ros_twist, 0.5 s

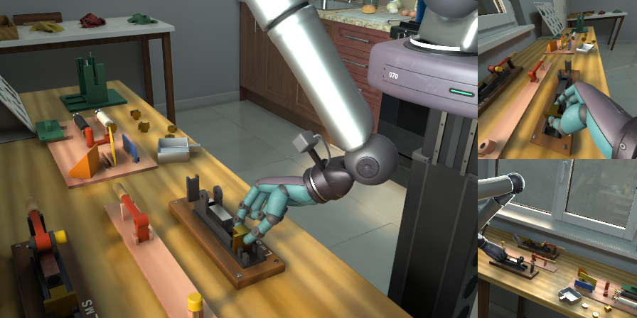R 424 -92 896, 66 -10 -75, -17 -98 -2, 10, tips 16 30 124, 17 64 125, 6 45 63, -10 42 56, -22 42 51. Camera 820 396 1331, -56 -71 -43, -79 62 0

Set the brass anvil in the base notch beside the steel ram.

twist: {linear: {x: -0.002, y: 0.000, z: 0.005}, angular: {x: 0.00, y: 0.00, z: 0.00}}
gripper: {position: 0.000}
thumb: {thumb_x: -0.006, thumb_y: -0.048, thumb_z: 0.018}
index: {index_x: -0.006, index_y: 0.048, index_z: 0.020}
middle: {middle_x: 0.000, middle_y: 0.000, middle_z: 0.000}
ring: {ring_x: 0.000, ring_y: 0.000, ring_z: 0.000}
little: {little_x: 0.000, little_y: 0.000, little_z: 0.000}
